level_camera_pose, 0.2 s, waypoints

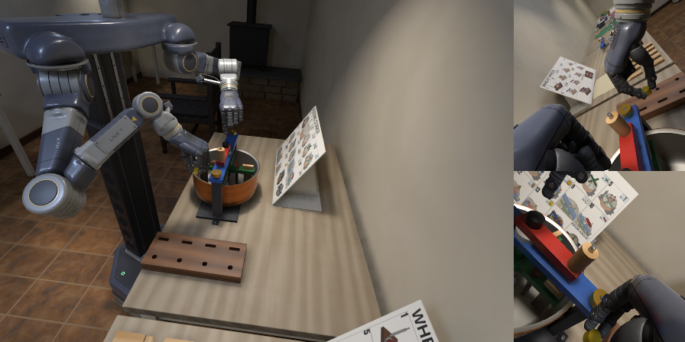R -157 481 681, 1 100 -2, 100 0 7, 11, tips 15 30 125, 25 55 126, 6 57 125, -10 42 60, -22 40 55. L -80 425 839, 4 97 -24, -15 24 96, 0, tips 21 -44 80, 17 -48 124, 7 -43 74, -10 -40 66, -22 -39 60. Base. Camera 696, 4 57 82, 100 -7 0
R461620420501600498600500507011t500500500i500500500m500500500r500500500l500500500 L480606460504597476485524596000t500500500i500500500m500500500r500500500l500500500 B500500500

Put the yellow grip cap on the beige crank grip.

R466610426501600497600499507000t502507499i498495499m500497498r500500499 Li500499501l500501500
